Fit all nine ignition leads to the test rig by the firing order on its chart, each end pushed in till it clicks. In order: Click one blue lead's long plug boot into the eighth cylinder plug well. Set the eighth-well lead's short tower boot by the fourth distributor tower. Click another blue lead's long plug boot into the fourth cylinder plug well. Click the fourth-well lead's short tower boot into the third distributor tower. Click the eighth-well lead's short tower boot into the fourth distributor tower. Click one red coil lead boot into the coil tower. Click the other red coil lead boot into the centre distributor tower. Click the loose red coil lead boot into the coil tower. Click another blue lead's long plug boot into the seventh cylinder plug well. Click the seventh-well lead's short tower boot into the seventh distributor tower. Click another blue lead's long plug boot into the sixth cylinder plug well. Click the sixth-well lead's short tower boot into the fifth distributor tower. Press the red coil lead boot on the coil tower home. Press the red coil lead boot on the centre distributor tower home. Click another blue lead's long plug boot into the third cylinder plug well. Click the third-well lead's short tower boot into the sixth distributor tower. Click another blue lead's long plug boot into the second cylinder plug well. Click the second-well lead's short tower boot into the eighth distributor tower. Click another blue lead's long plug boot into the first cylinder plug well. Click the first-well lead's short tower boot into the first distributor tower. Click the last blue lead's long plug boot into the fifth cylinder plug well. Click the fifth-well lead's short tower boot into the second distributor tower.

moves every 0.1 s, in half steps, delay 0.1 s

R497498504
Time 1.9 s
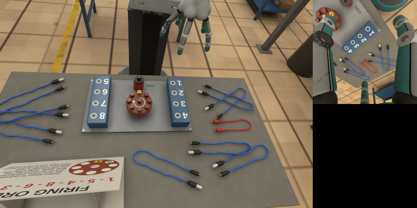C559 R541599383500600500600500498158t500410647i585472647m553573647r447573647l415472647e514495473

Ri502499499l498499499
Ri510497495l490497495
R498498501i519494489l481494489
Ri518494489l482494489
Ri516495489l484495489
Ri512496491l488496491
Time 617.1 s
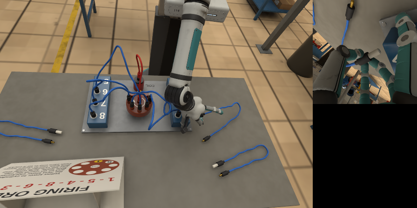C559 R570666339559579515475500597017t500483646i589471645m509513645r490513646l411471645e543550406

hold
hold
hold
hold
hold
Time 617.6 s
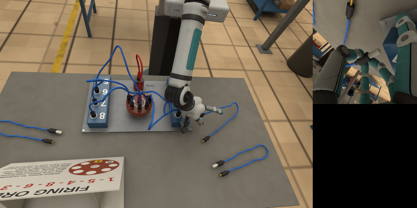C559 R570666339559579515475500597017t500483646i589471645m509513645r490513646l411471645e543550406

hold
hold
Rt500511494m499493497
R497500504
R493504504
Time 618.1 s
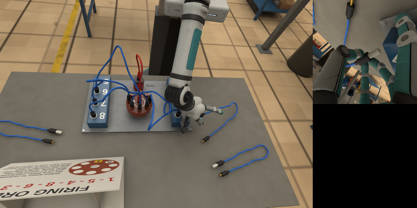C559 R570666339559579515475500597017t500483646i589471645m510513645r490513646l411471645e542550406

R487508502
R487506502
R490502503
R492496502
R492492502
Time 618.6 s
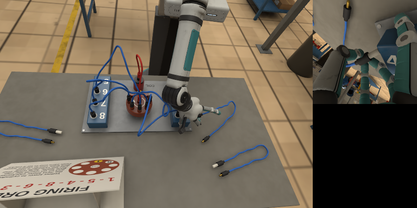C559 R567667339559579515475500597017t500483646i588471646m510513645r490513646l411471645e541551406

R489488501
R488486499
R486486498
R486488498
R488490499499500498500
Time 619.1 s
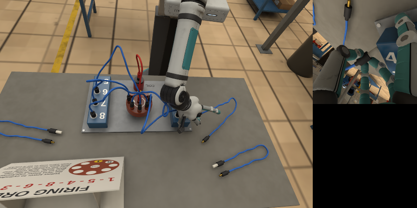C559 R566665339560579515475500597017t500482646i589471646m510513646r490513646l411471645e540550406

hold
R491496500
Rt500512493m500493497r502491495
hold
hold
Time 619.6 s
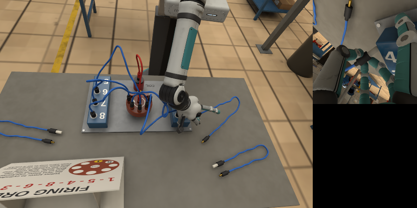C559 R566665338560578515476500597017t500482646i589471646m510513646r490512645l411471645e540550406

hold
hold
hold
hold
hold
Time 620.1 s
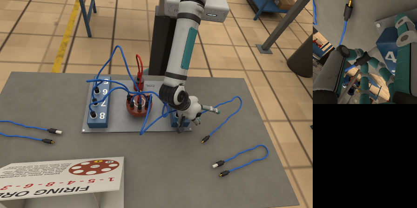C559 R566665338560578515476500597017t500482646i589471646m510513646r490512645l411471645e540550406

R490494498499500503500
R487490495
R487490495496500506500
R489494496496500511500
R494496501
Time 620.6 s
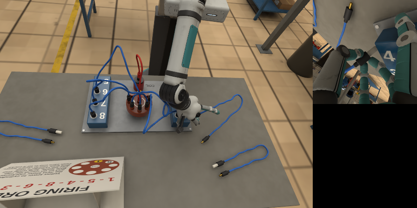C559 R564664337556582514476501597017t500483646i589471646m510512645r489512645l411471645e541548407

Rt500512493m500494498r504492496
hold
hold
hold
Rm499494497r505492495
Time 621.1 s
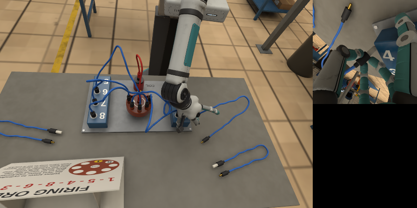C559 R564664337556582514476500597017t500483646i589471646m510512646r489512646l411471645e541548407

hold
hold
hold
hold
Rm498495498r506493496
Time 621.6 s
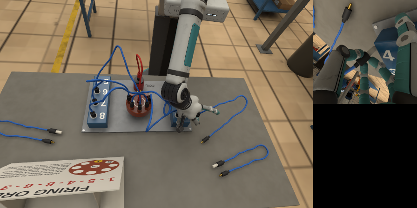C559 R564664337556582514476500597017t500483646i589471646m510512645r489513646l411471645e541548407

hold
hold
hold
hold
Rt500511495m497494497r505491495
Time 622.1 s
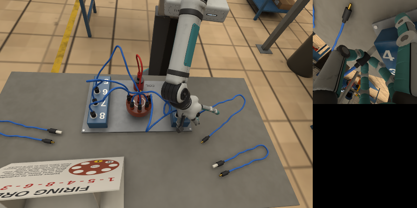C559 R564664337556582514476500597017t500484645i589471646m510513646r490514646l411471645e541548407

hold
R496498502499500503500
R493498504498500505500
R491496504498500510500
R492496502496500515500
